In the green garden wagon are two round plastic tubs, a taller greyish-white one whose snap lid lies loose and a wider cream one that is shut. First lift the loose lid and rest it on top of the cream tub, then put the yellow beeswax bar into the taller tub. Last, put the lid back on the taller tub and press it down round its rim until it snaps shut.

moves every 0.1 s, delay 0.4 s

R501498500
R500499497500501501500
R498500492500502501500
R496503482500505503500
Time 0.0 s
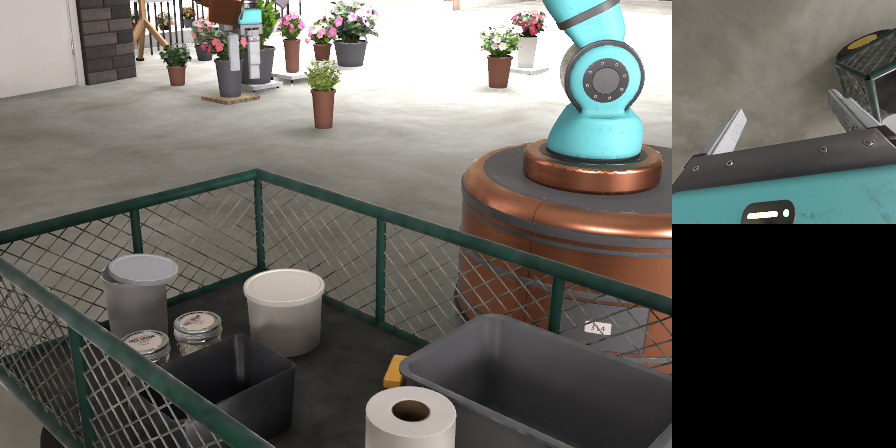C521 R453565647500600500544500410110

R492506472500508504500
R489508461500512506500
R486511452500515507500
R485512445500517508500
R484512443500517509500
R483512443500517509500
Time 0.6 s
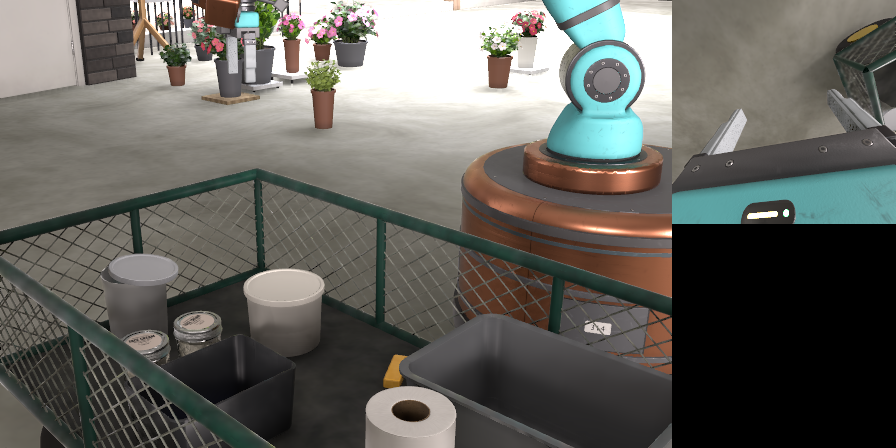C521 R452567641497600500539501408110

R484512443500517509500
R484512443500518509500
R484512443500518509500
R483512444500518509500
R483512444500517509500
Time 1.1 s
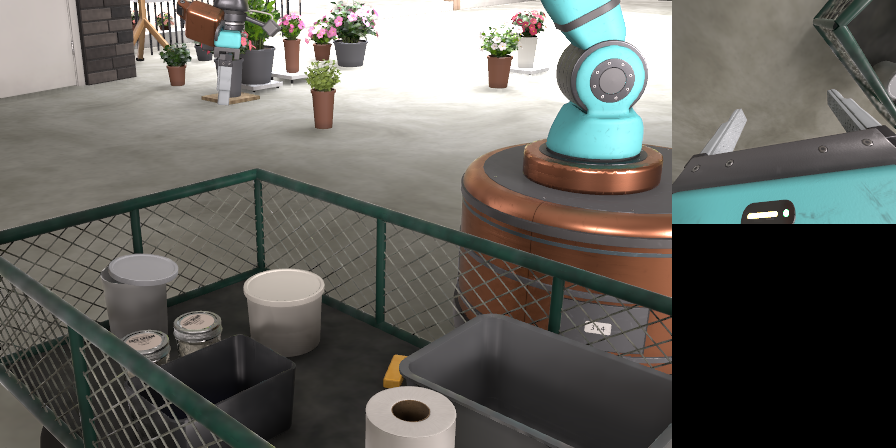C521 R445573617486599503514505401110

R484512444500517510500
R484512443500517510500
R484511443500518509500
R484512444500518509500
R484512444500518509500
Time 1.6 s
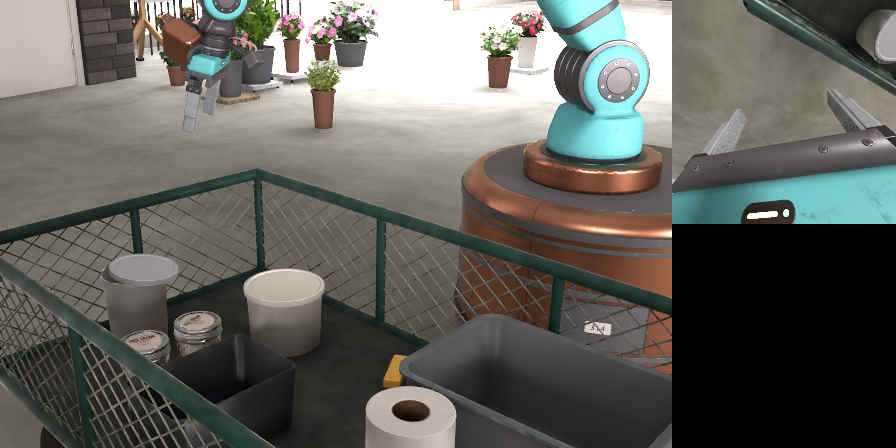C521 R437579591474596509484505401110

R485512444500518509500
R485512444500517509500
R485512445500517509500
R485514446500517509500
R485517447500517509500
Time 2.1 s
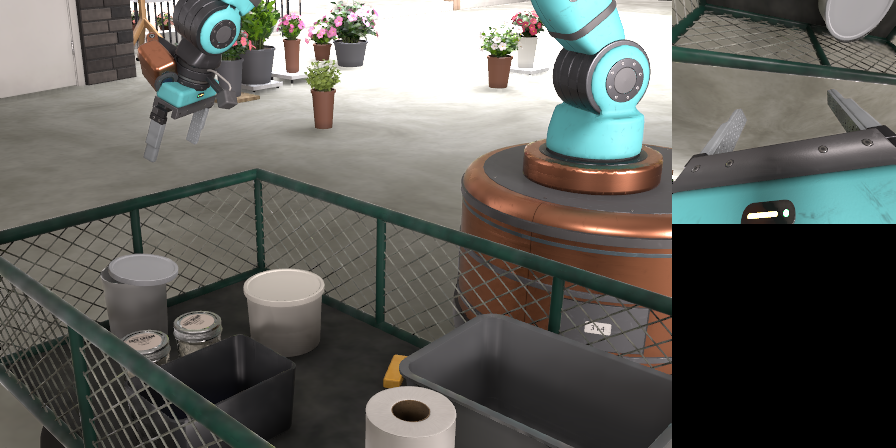C521 R430585565464592519457502410110

R488523455500514508500
R491531468499510506500
R495530482499506503500
R498524492
R500513498
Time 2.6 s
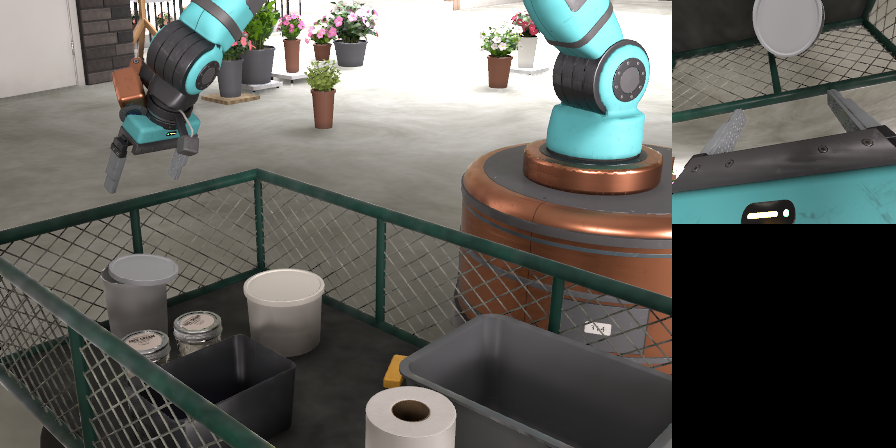C521 R423592539459586530434494425110

hold
R501501501
hold
hold
hold
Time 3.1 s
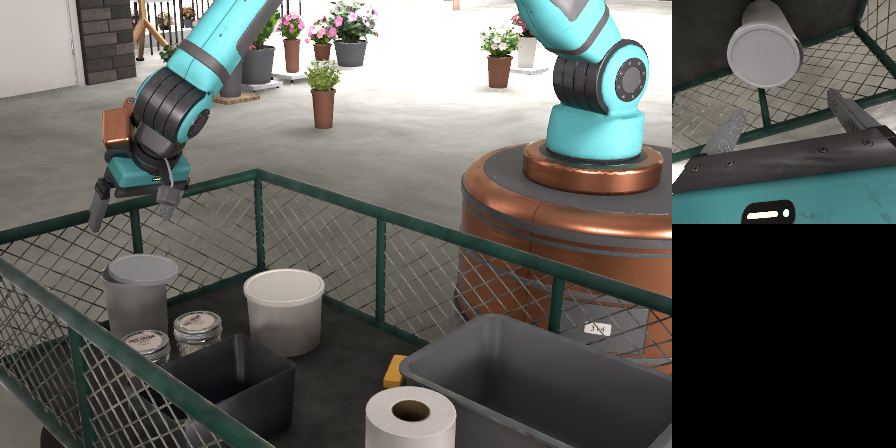C521 R421604530458584533427490432110

hold
hold
R500497501
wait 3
R501499501
R501502502
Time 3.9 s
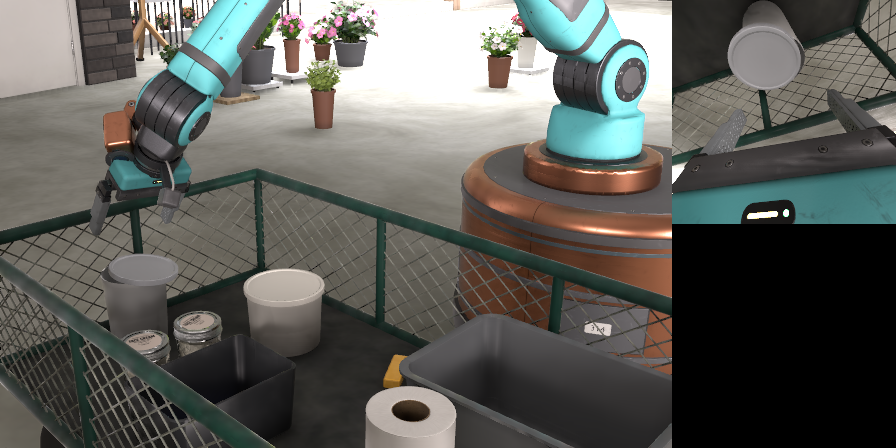C521 R421605530458584533427490432110

R500507503
R500516505501500501500
R500523508
R500527510
R500527510501500501500
R500522507
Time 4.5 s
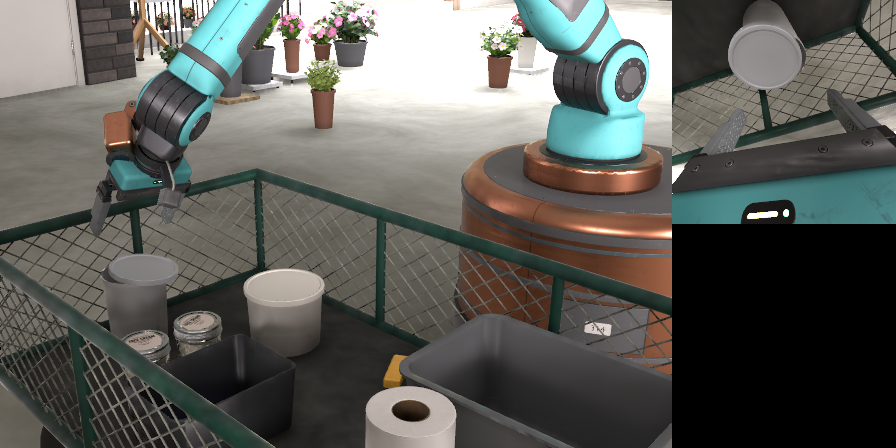C521 R421606530458584533427490432110

R500514504
R500505503
hold
hold
R501499500
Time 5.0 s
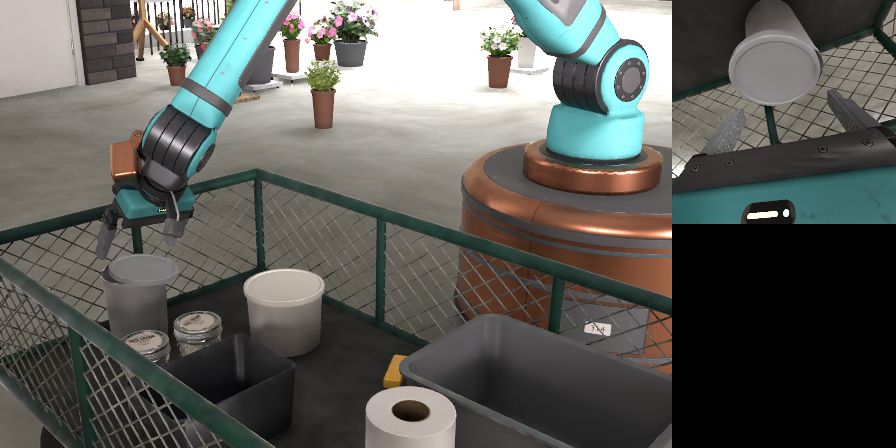C521 R420618534457583535427490432110

hold
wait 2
R499502501
R498505501
R498507501
R498506501
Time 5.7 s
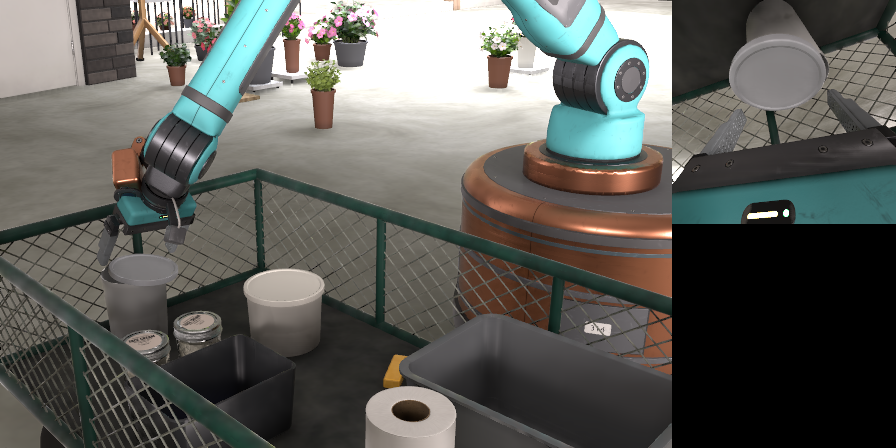C521 R420620535457583535427490432110

hold
hold
hold
R501499500500500500495
hold
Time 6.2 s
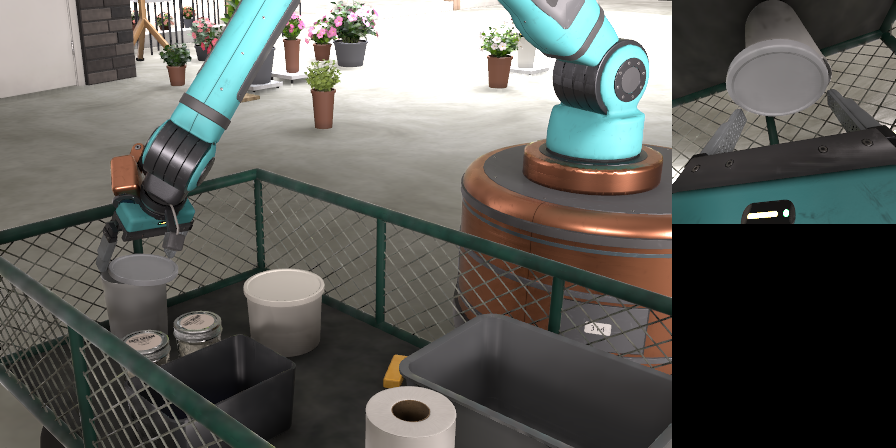C521 R420622535457583535427490432110

R500499500500500500495
hold
R500498500500500500495
hold
R501498500500500500495
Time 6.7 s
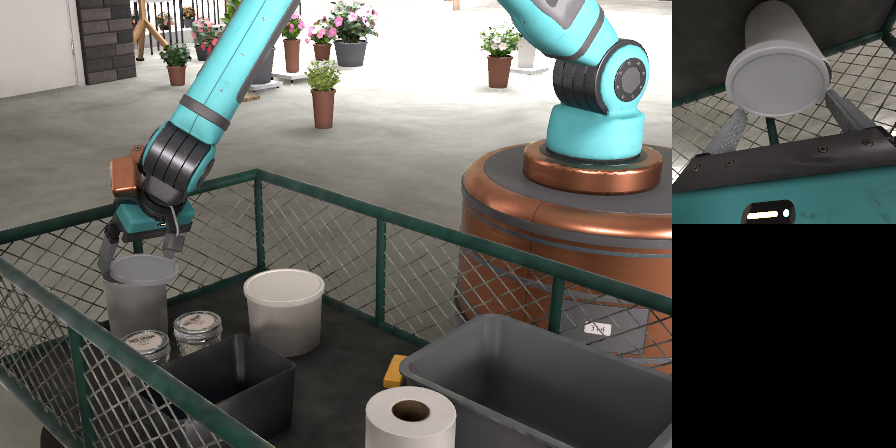C521 R420623535457583535427490432103

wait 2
R501494501
R503489500500499500500
R510482499500497500500
R520480497500494499500
R535486495500489498500
R547494493501486496500
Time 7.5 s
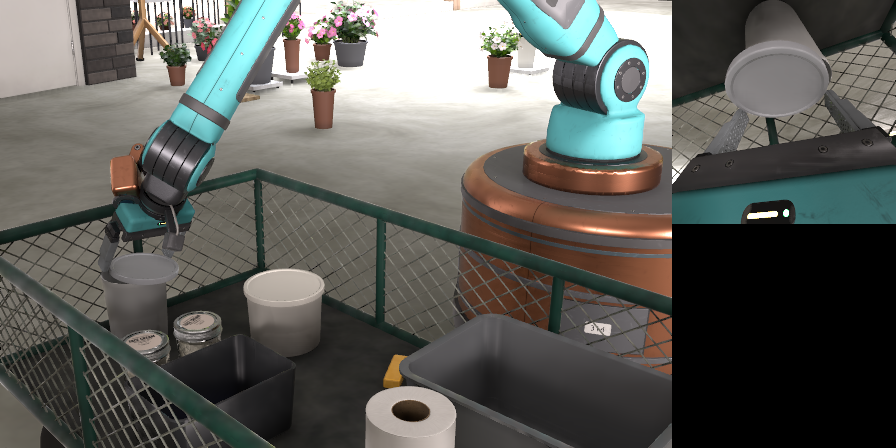C521 R420622535457583535427491432103

R554501492501484496500
R556502491501483496500
R557502491501482496500
R557502491501483495500
R556502492501483495500
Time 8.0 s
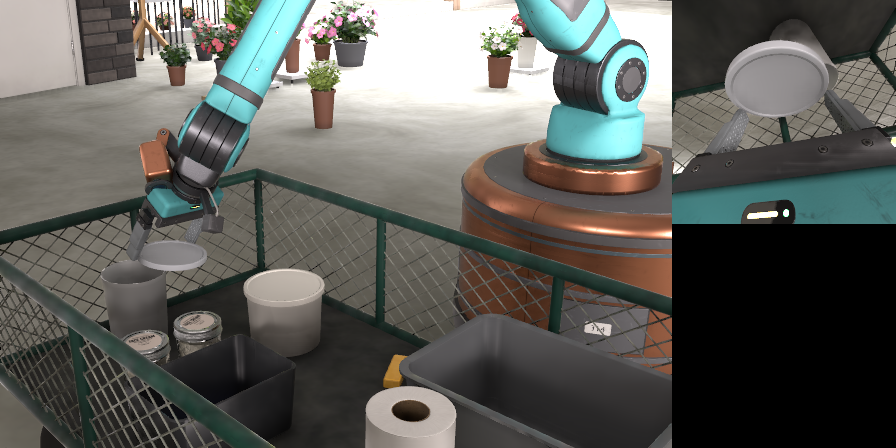C521 R433616533454584529438493422103

R554503492501484496500
R549502494501485496500
R541503494500488497500
R527505496500492498500
R515507498500496498500
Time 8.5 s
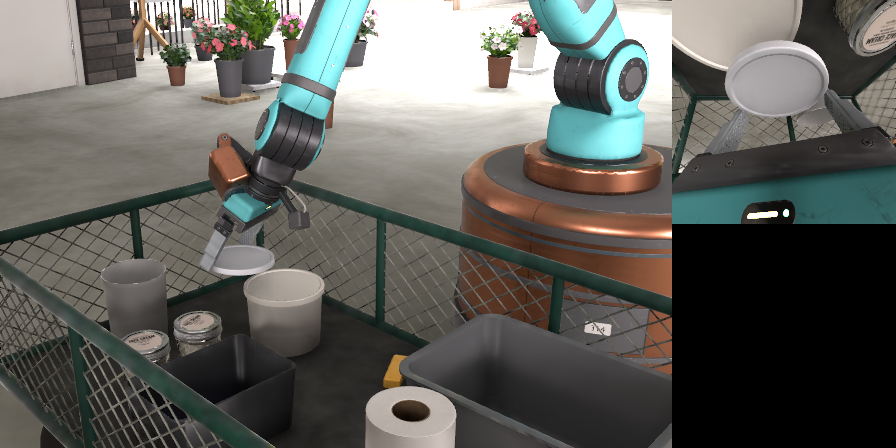C521 R459618529453586518462498408103

R505505500500498499500
R502502501
hold
hold
R500499500
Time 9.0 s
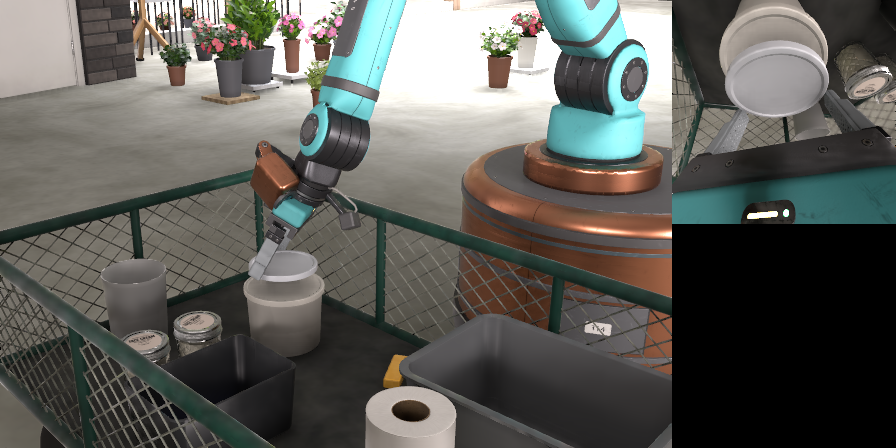C521 R474620527454588512476500403103

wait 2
R500502500
R500505500
R499511500
R499514500
R500512501
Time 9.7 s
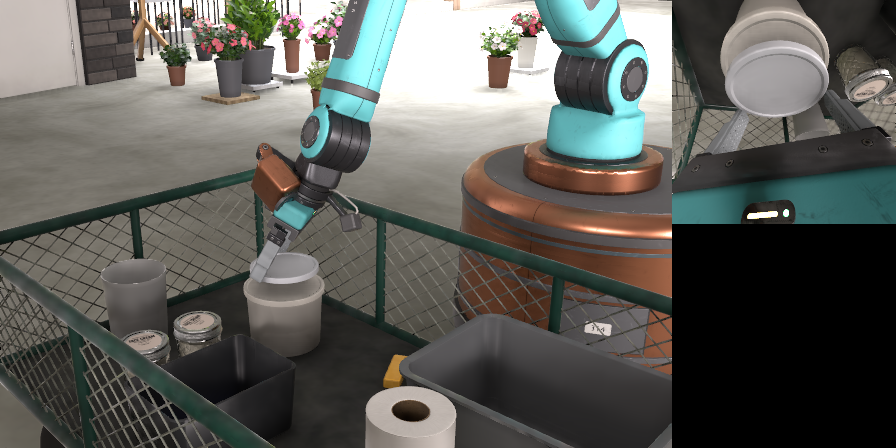C521 R474621527454588511476500403103

R500508501500500500510
hold
hold
hold
hold
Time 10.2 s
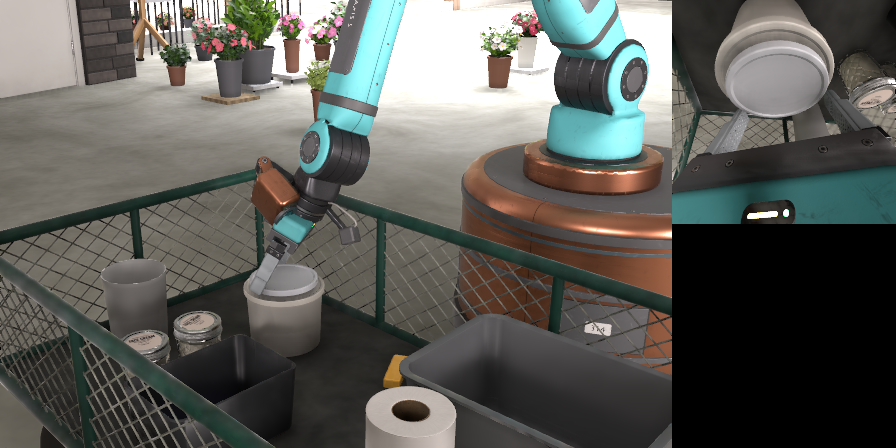C521 R473626527454588511476500403103

hold
R501493500
R502487499
R505477496501497498500
R509471493502493496460
R514475488503488494460
R519485485504485492460
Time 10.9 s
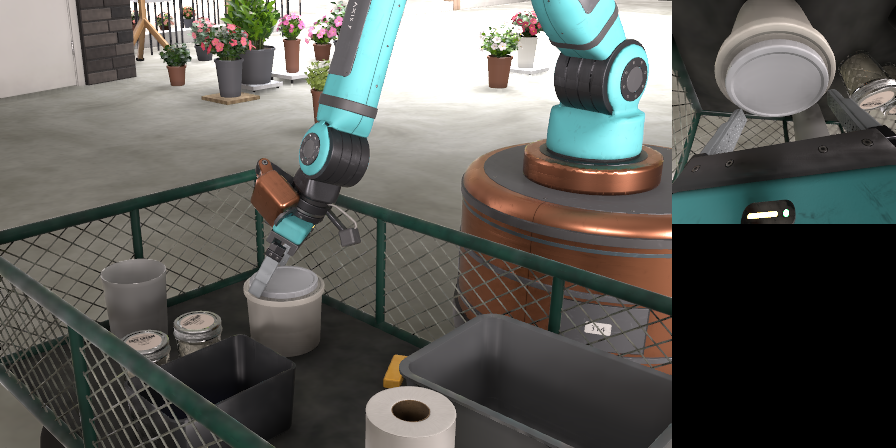C521 R474626527454588512476500403110

R521496483504483490473
R522500483504483490500
R522502483504482490500
R522502483504482490500
R522502483504482490500
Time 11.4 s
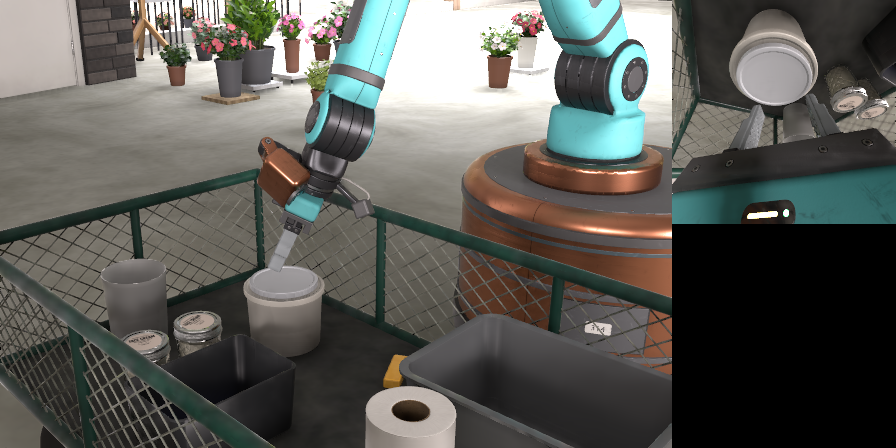C521 R479617523460591509492506401049

R522502483504483490500
R522502483504483490500
R522501484504483490500
R523501484504482490500
R523501484504482490500
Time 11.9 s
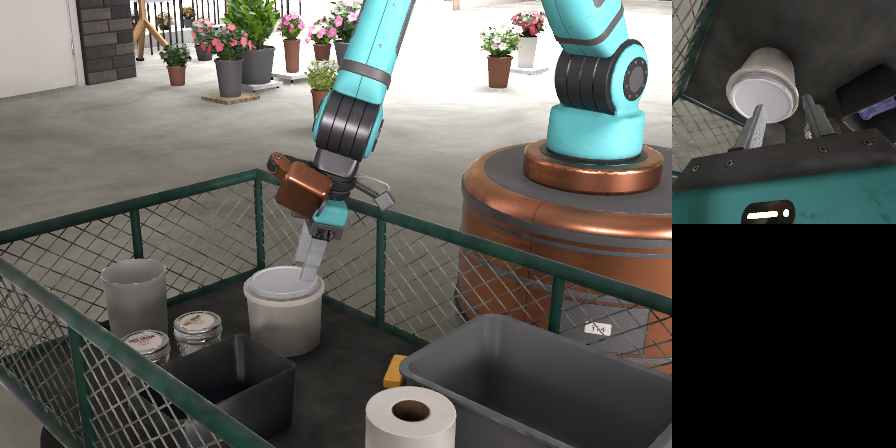C521 R490618515473596506522513403049

R522502484504482490500
R522502484504483490500
R522502484504483490500
R522501485504483490500
R522501485504483490500
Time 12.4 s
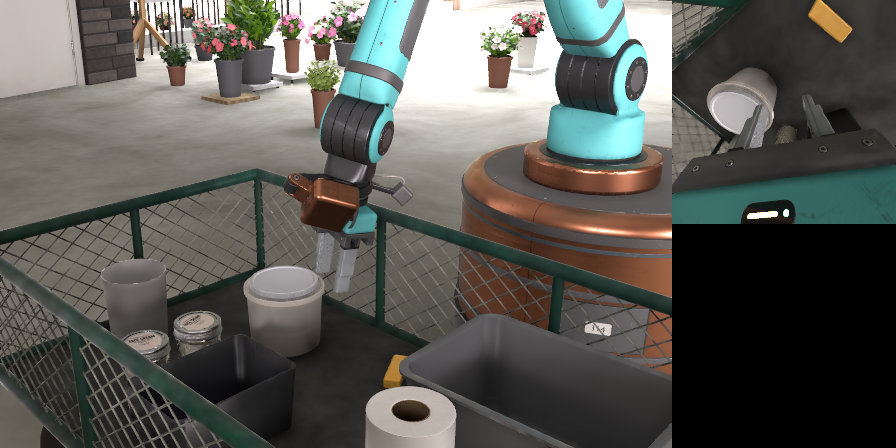C521 R500619507486599508549514414049

R522502485504483490500
R522506485504483490500
R522511485504483490500
R521523485504483490500
R519533487504484491500
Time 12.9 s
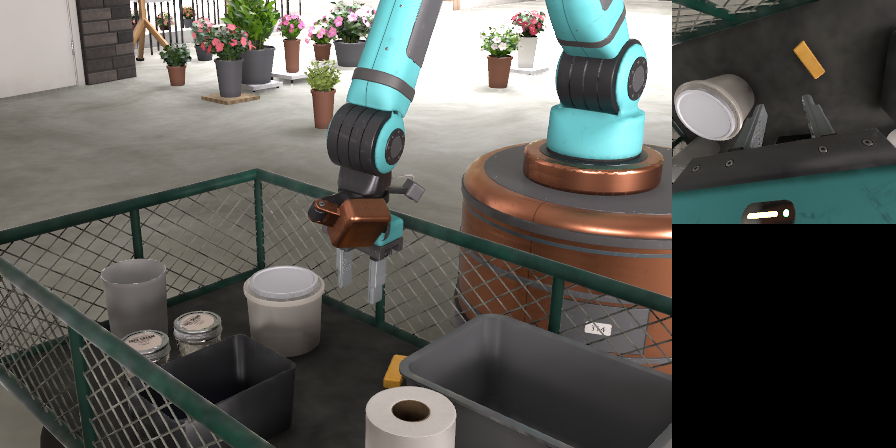C521 R510621500498599513573510432049

R514542491503488493500
R508541494501493496500
R504533498
R502521499
R501509500
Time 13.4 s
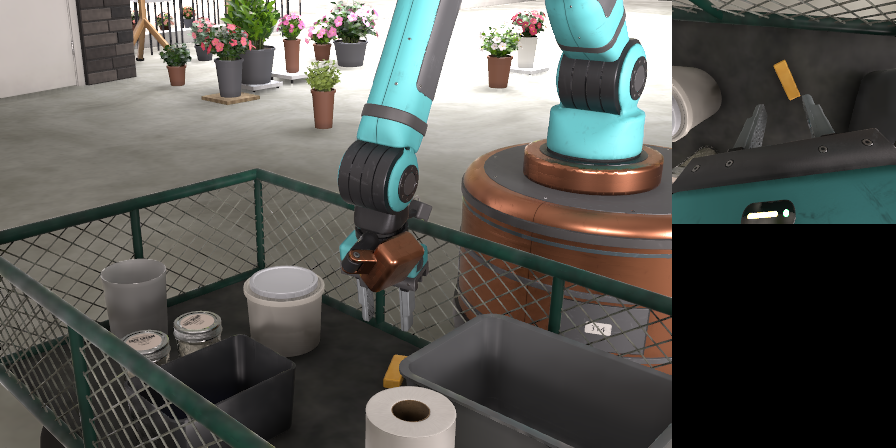C521 R520631493509597521589502455049

hold
hold
hold
R500503500500499500500
R500507500
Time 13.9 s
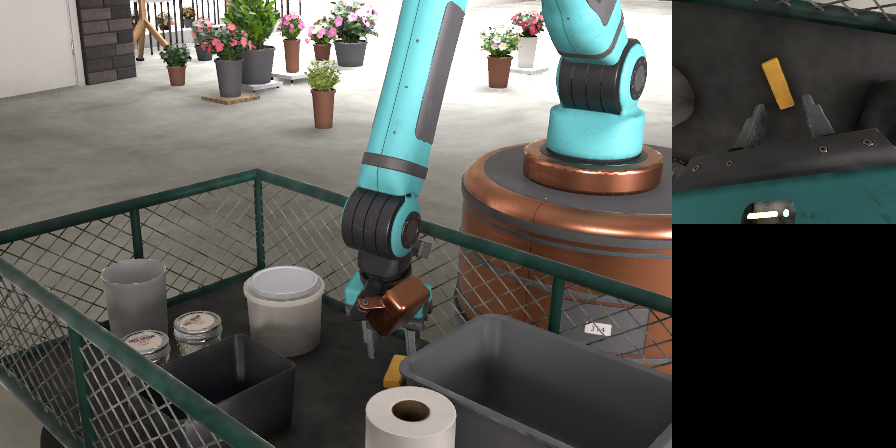C521 R522643492510597522591500458049

R499514500
R499517500
R499516500500499500500
R500511500
R500505500
hold
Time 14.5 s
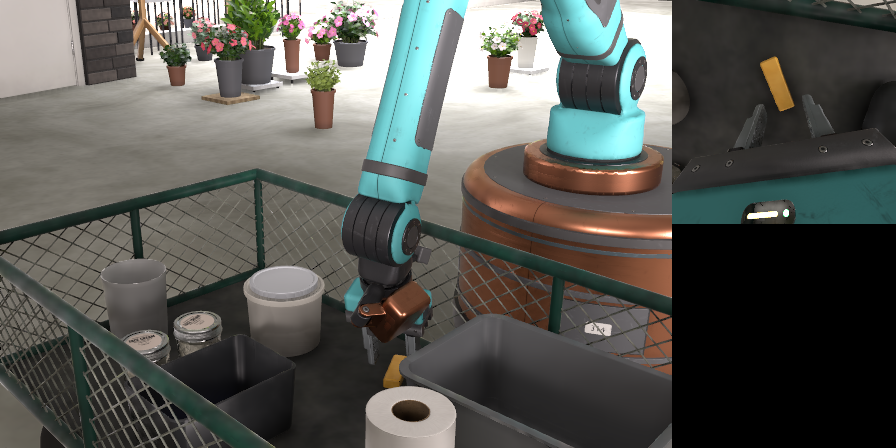C521 R521646492510597522591500459049

hold
R501498501500500500469
hold
hold
R500499500
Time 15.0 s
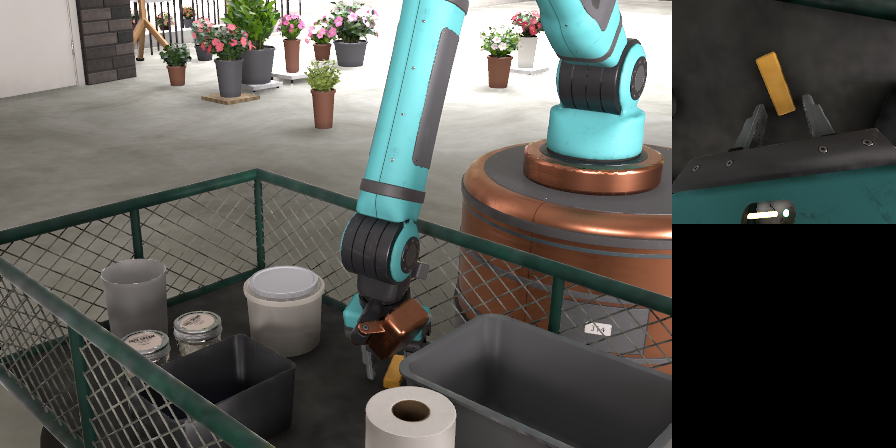C521 R521651491510597523592500460049

hold
hold
R500493501
R500485501
R498470501499501501500
R494457502499502501500
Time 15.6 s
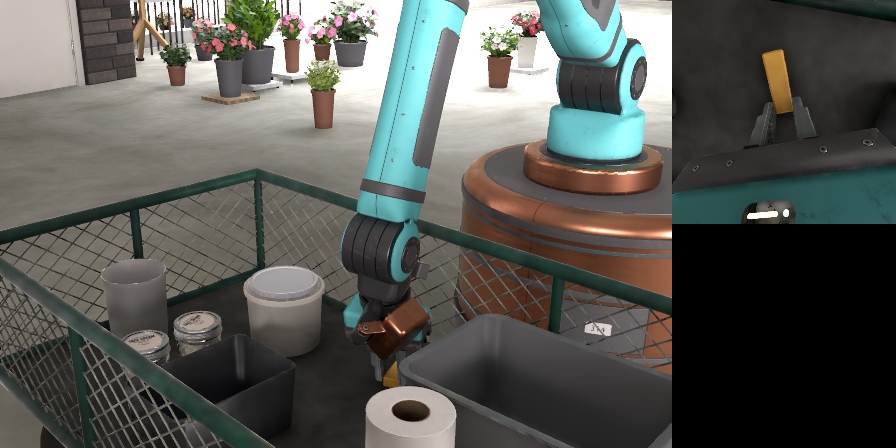C521 R521651492510597523592500460024

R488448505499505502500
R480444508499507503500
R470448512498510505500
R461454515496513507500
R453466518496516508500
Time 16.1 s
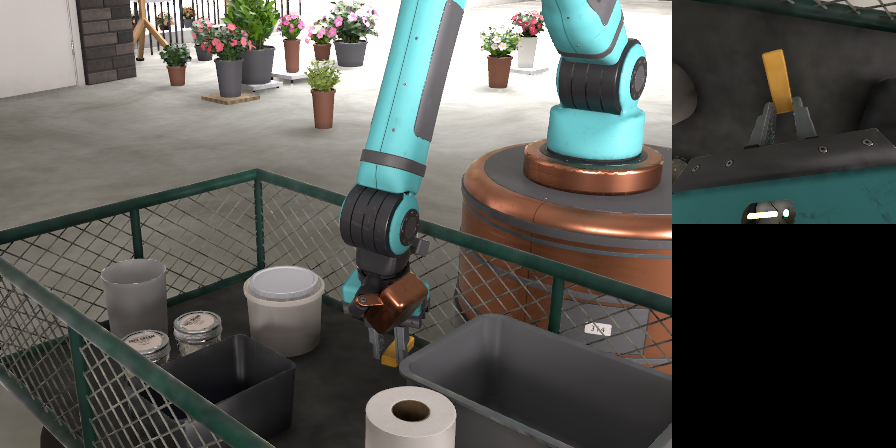C521 R520640492509597521591501458024

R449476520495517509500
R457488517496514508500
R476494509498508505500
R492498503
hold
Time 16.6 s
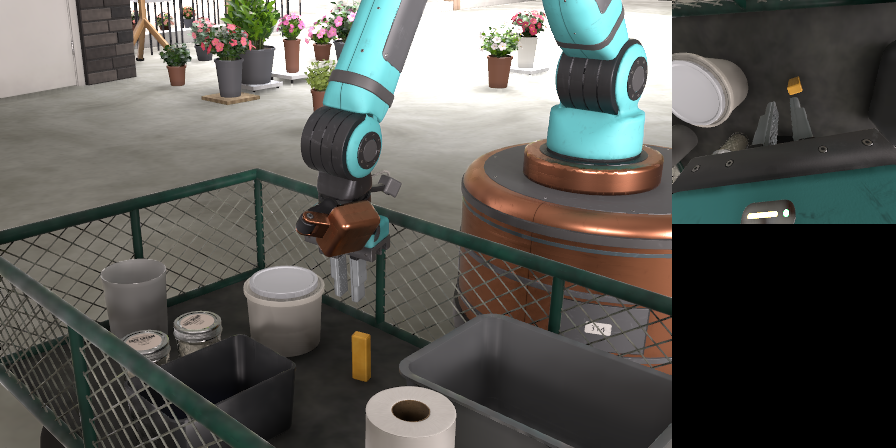C521 R503619498504599515581506441018

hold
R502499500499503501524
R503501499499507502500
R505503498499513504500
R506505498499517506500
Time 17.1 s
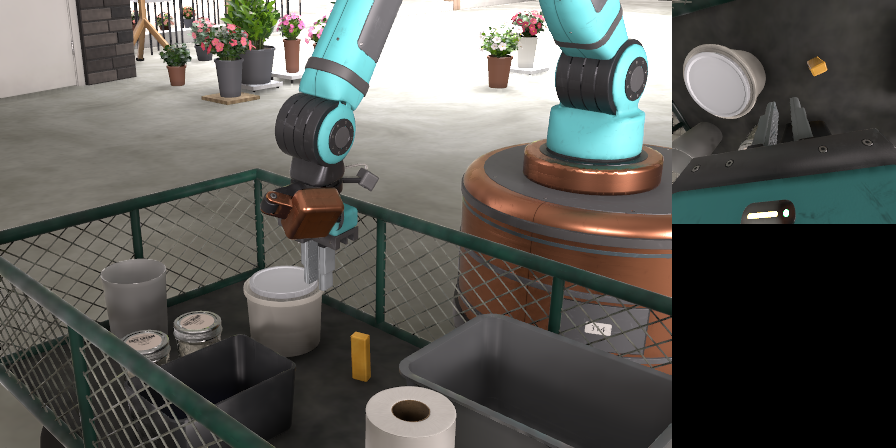C521 R495617501500599512574508433018

R508505498498519507500
R508505497498519508500
R508505497498519508500
R508506497498520507500
R508506498498520507500
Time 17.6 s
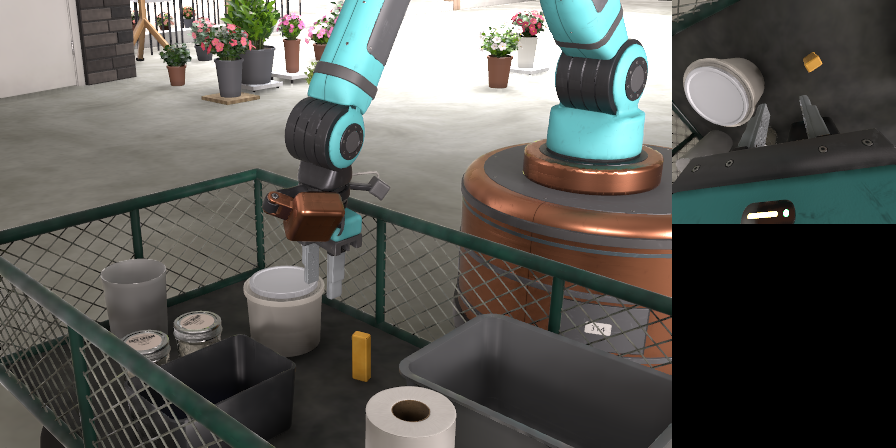C521 R496619500496599511561511421042

R508506498498520507500
R508505498498520508500
R508505498498520507500
R508505498498520507500
R508506498499520507500
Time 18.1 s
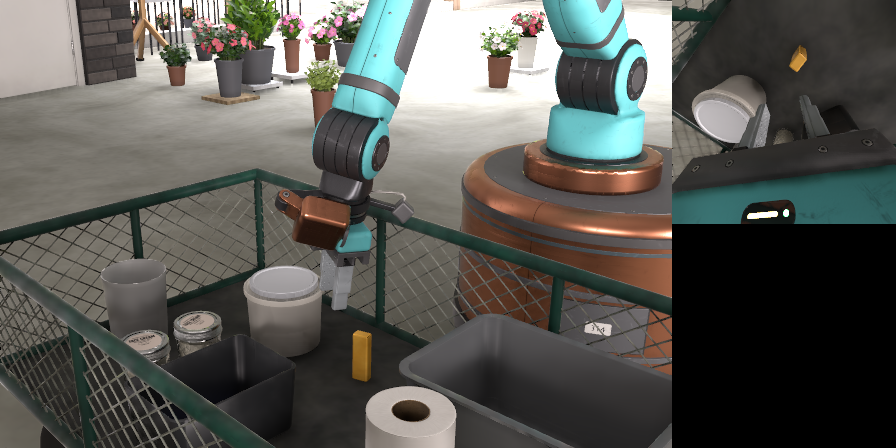C521 R500622499488599511532514406042

R508506498499520507500
R508506498498520507500
R508505499498520508500
R508505498498520508500
R508505498498520507500
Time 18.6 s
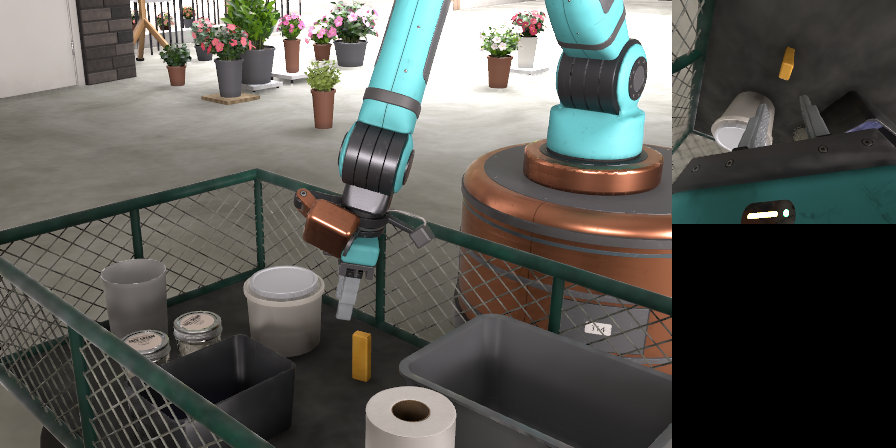C521 R504625498481597513499513401042

R507505499498519507500
R507504499499516506500
R505503499499512504500
R503501500
hold
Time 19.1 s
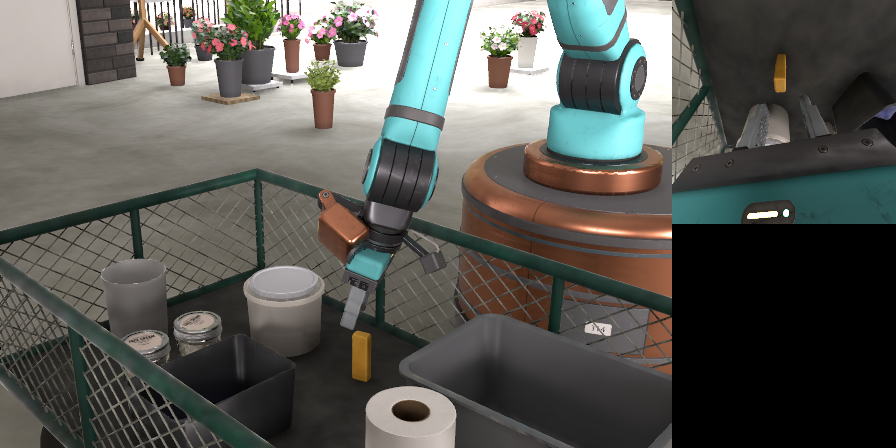C521 R507629497474595517466508406042

hold
R500498501500500501500
hold
hold
hold
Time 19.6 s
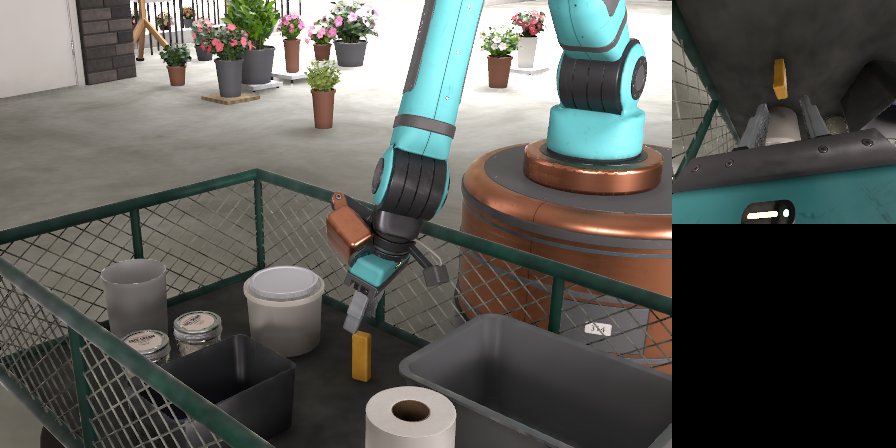C521 R509630496472594520453505412042

R501502501499500500500
R501506501498501500500
R502512502497501501500
R501516502497501502500
R501518502
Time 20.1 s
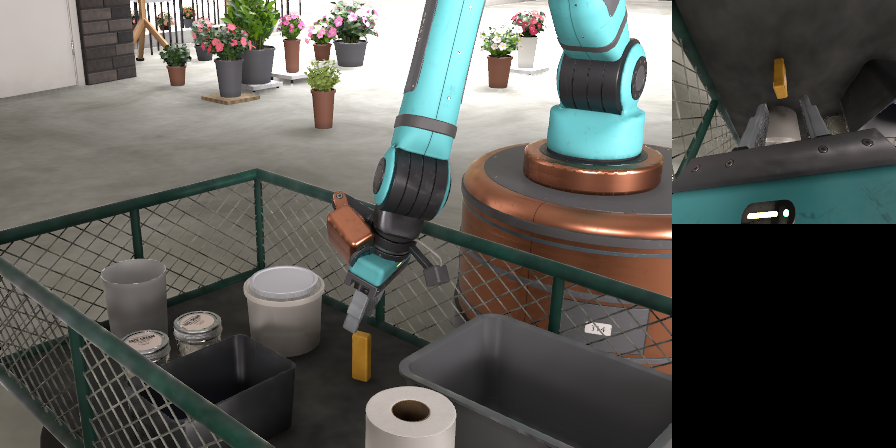C521 R509630496472594520453505412042

R500516501
R500513500
R500509500
R501505500
hold
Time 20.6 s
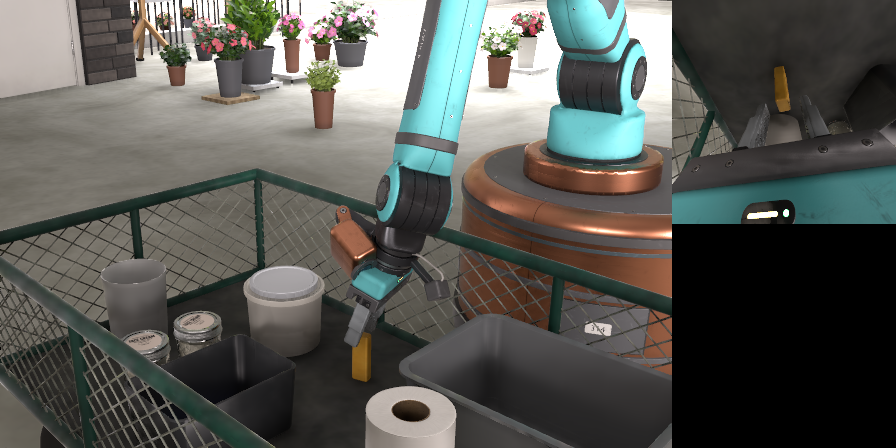C521 R509637497470594517452501412042

R500499501
R500498501499500500468
hold
hold
hold
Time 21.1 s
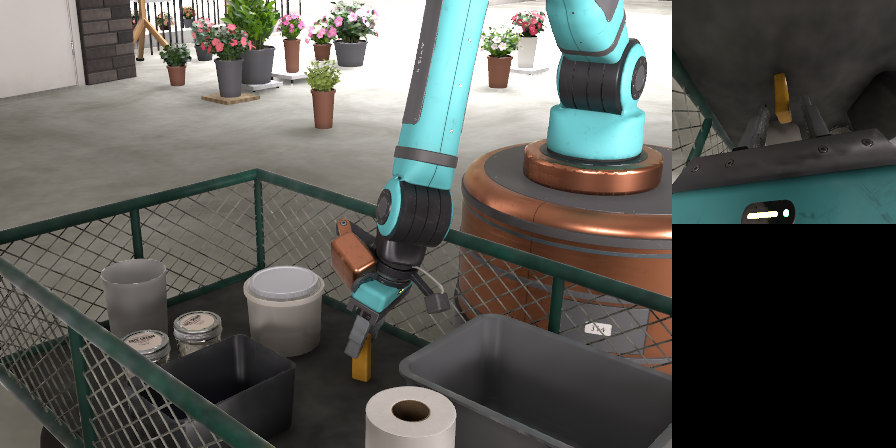C521 R509640497470594517452501412042

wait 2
R500493501500500500495
R499486501500500500504
R497472501
R494460502
R488450505
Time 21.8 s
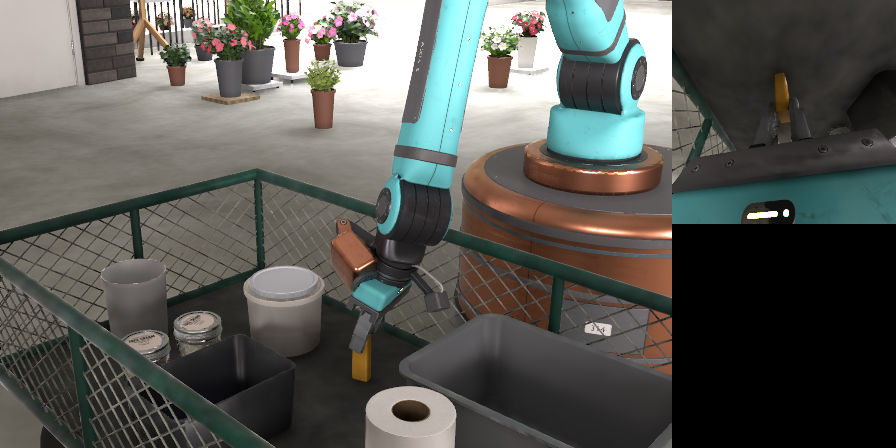C521 R509640497470594516452500412015

R480446509500499500500
R469451513
R460458516500498500500
R451470520
R447479522500498501500
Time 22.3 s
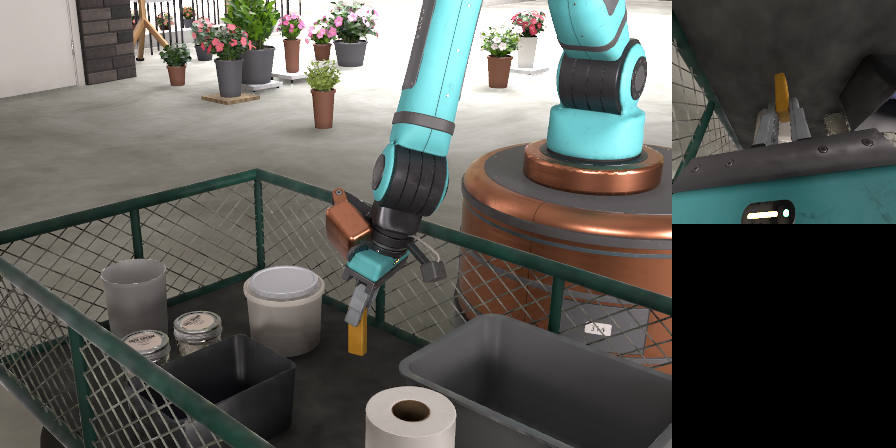C521 R507627498470594516452500412015

R444488523500498501500
R444493523
R443496523501498501500
R443497523500497501500
R443498523
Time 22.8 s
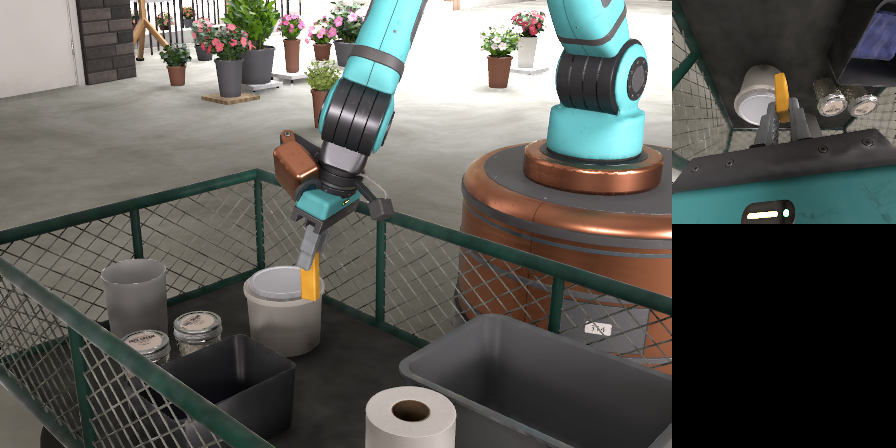C521 R488610505471594515454500411015

R443498524500498500500
R443498524500498500500
R443498524500497501500
R443497523
R444498522500498501500
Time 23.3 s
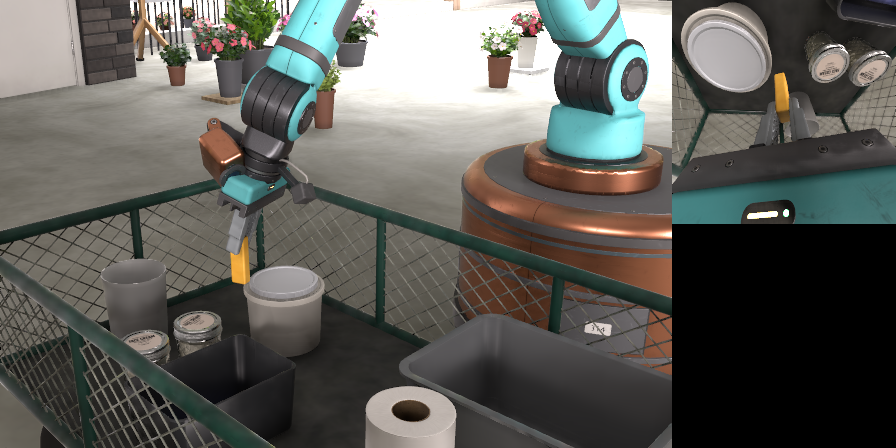C521 R461608515470594514458500409015

R447497521500498501500
R453498519
R466497514500499501500
R478498509
R489498505
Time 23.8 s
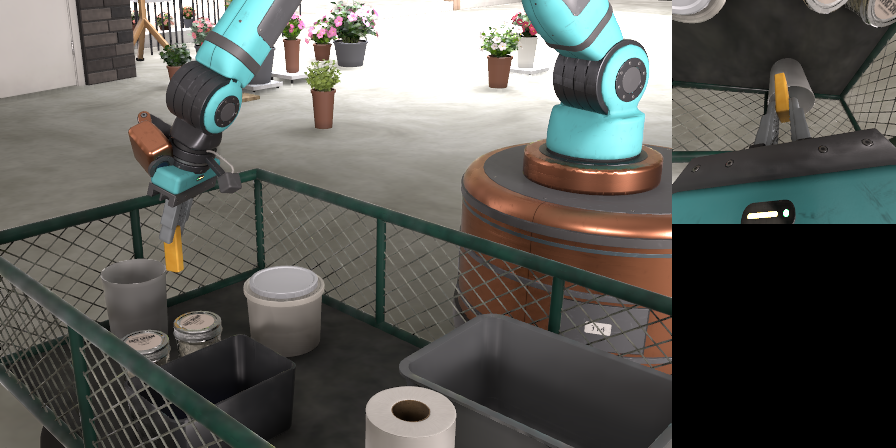C521 R435608525469594513461500408015

R496499502500499500500
R500499500
hold
hold
hold
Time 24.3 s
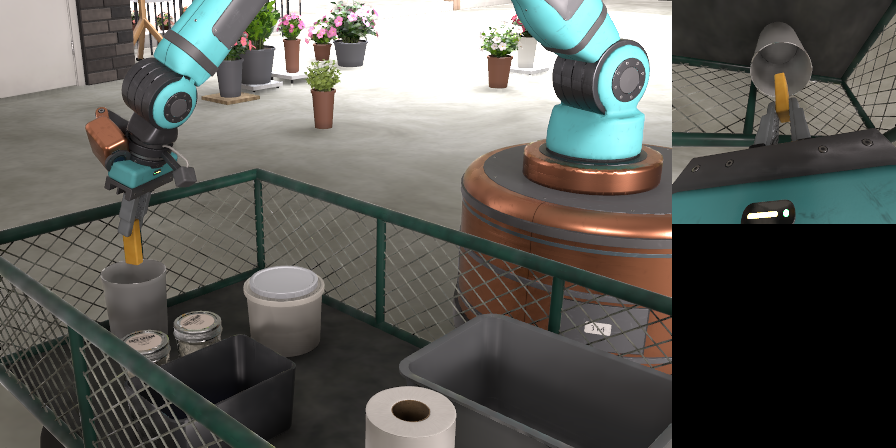C521 R419608531469594513462500407015

hold
R501499499
hold
hold
R501498500
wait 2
R500504500
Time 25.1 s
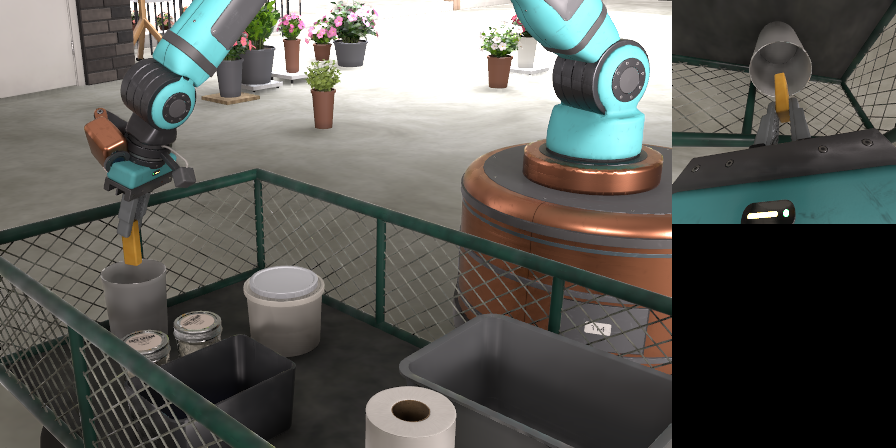C521 R419608530469594513463500407015

R500511499
R500523499
R501533500500501501500
R501541500
R501544501
R500543500
R500540501
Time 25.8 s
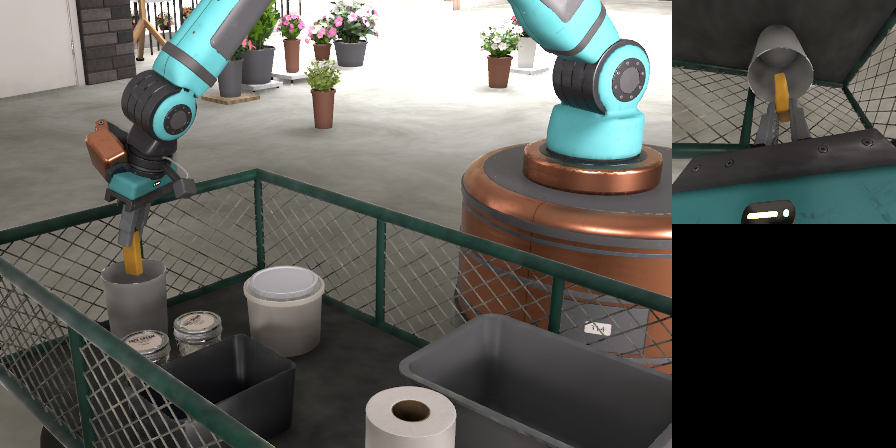C521 R419614530469594513463500407015

R500530500
R501520500
R501512500
R500508500500500500510
R500504500500499500509
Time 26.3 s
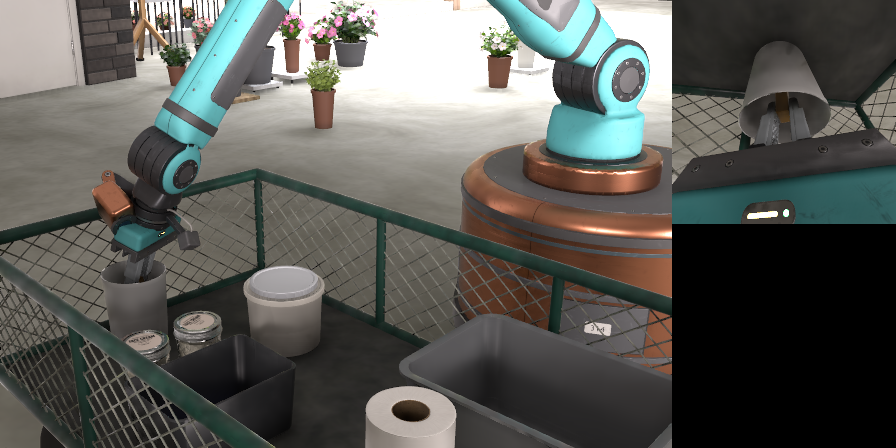C521 R419634530468594513462500407015

hold
R501499501500500500500
hold
hold
hold
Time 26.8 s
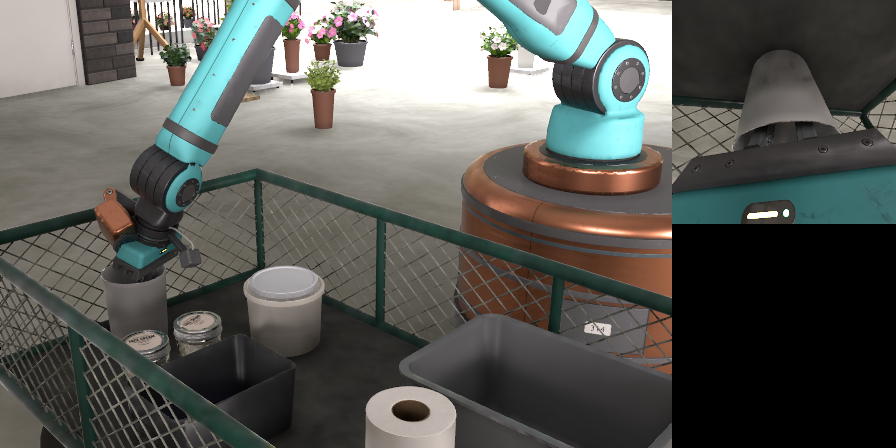C521 R419639530468594513463500407024

R500493500
R500486500
R500473500
R500462500
R500451500
R502445500
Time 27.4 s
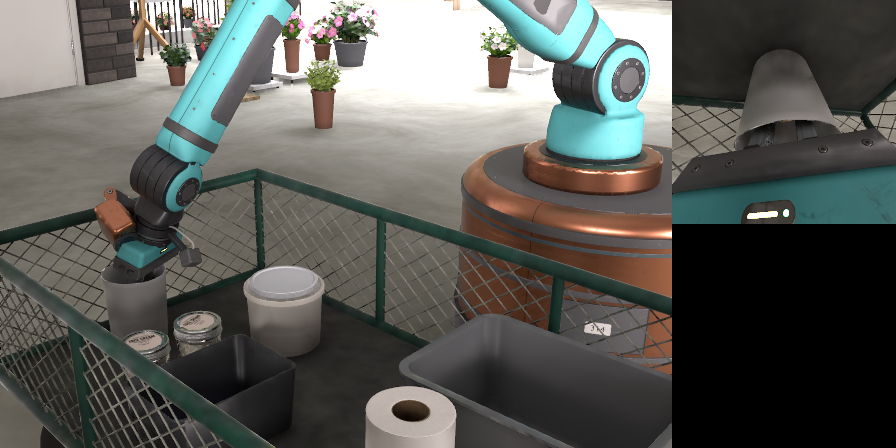C521 R419638530468594513462500407024

R509444499500499500500
R519450498501499501540
R534470498501497502540
R546490497501497504540
R554506497501496504540
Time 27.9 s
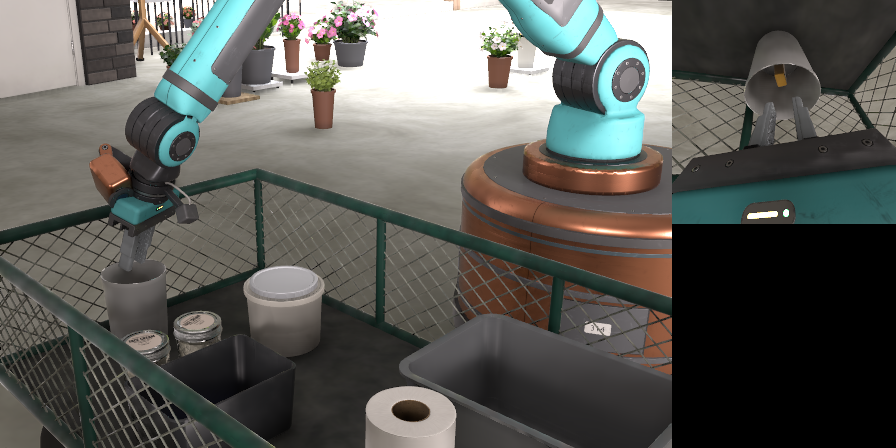C521 R420619530468594513463500407024

R557510495502496504540
R557511496502496504521
R557511496501496504500
R557512497501496503500
R556512496501496503500
